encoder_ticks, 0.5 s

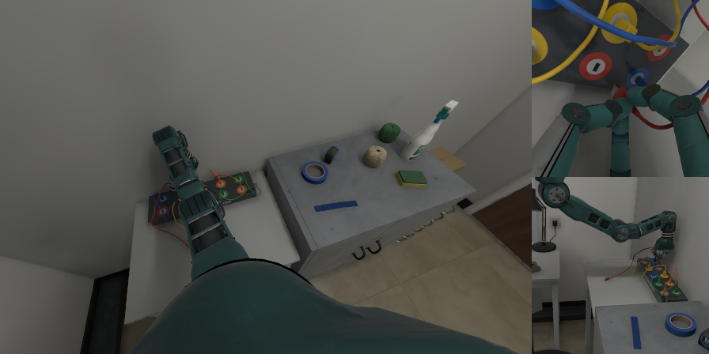R joints -18 53 55 -11 -107 -80, 612 229 121, 0 50 -86, -11 86 50, 7, tips 0 4 148, 14 8 152, -14 8 152. Torso joints 652. Base. Camera 103 -17 740, 59 -14 -79, -23 -97 0
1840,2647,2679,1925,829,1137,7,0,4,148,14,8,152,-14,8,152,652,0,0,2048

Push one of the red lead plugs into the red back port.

1855,2670,2566,1952,887,1175,0,0,12,142,-8,-2,139,9,-2,138,652,0,0,2048
